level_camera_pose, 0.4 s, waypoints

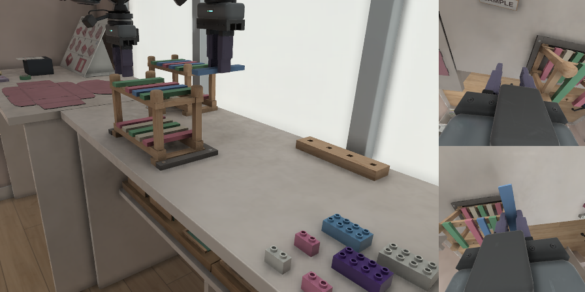R 2 107 737, 1 100 0, 64 0 -77, 21. L -264 161 971, 0 100 -1, 61 0 -79, 40. Base. Camera 308, 1 36 93, 100 -2 0
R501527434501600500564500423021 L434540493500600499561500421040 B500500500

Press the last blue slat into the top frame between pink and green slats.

R480530444500600501562500422000 L434542493500600500561500421041
